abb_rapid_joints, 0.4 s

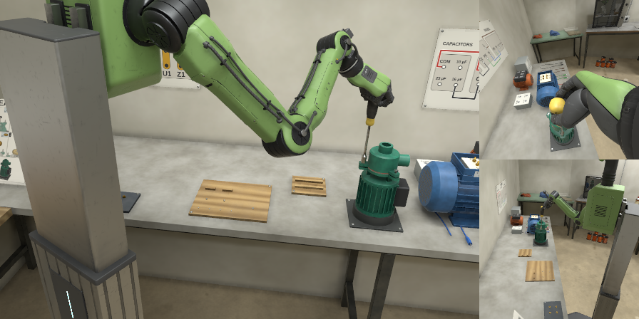R joints 26 30 103 -93 94, 602 -398 385, 60 13 -79, 10 -99 -9, 23, tips 14 27 124, 24 63 125, 6 66 125, -10 43 56. Torso joints 924. Base. Camera -530 -760 767, 72 52 -46, 60 -80 2
MoveAbsJ [26.1,30.0,103.5,-93.2,94.2], vmax, fine, tool0;
g_MoveTo 23.1;
Set_thumb [14.0,26.7,124.3];
Set_index [24.1,63.4,125.3];
Set_middle [6.4,66.1,124.5];
Set_ring [-9.9,43.0,55.7];
Set_torso [923.5];
Set_base [0.0,0.0,0.0];

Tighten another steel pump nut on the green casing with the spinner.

MoveAbsJ [25.6,29.9,103.6,-92.3,94.7], vmax, fine, tool0;
g_MoveTo 8.4;
Set_thumb [15.9,42.7,120.3];
Set_index [23.1,58.4,123.3];
Set_middle [6.4,58.1,122.5];
Set_ring [-9.9,43.4,55.6];
